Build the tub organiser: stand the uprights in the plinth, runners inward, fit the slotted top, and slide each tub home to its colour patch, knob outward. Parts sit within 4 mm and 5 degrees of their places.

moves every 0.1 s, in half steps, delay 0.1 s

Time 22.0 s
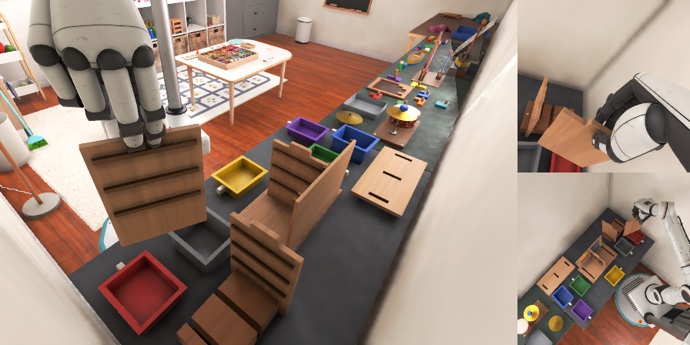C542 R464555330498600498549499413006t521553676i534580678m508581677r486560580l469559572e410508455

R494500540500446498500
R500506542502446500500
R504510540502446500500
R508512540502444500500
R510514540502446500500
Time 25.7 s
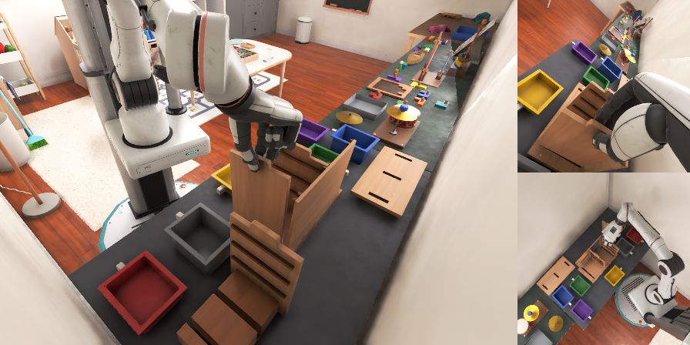C542 R507593363507600500561496579006t521553676i534580678m508581677r485561579l469560572e431517420

R506504498
R506502498
R504504498
R504502498
R504504496
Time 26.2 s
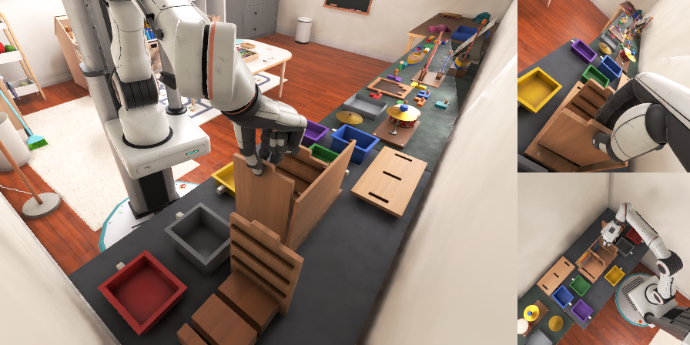C542 R509595362507600500561496579006t521553676i534580678m508581677r485561579l469560572e433519419

R504504496t502526490m500486493
R502506500498502500500
R500506502
R496506504
R496512502
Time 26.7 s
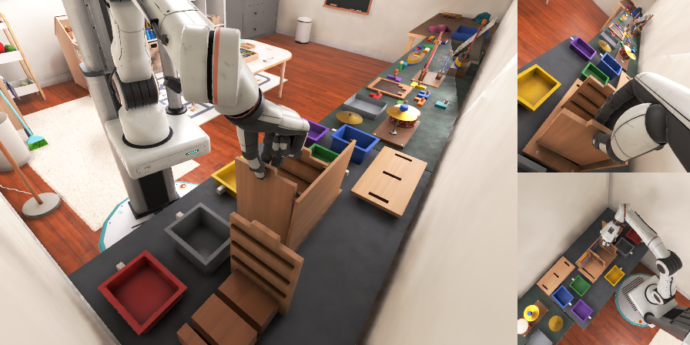C542 R511596362507600499562496579006t521553676i534580678m510581677r485561579l469560572e433519418

R498496500
R498496500
hold
hold
hold
hold
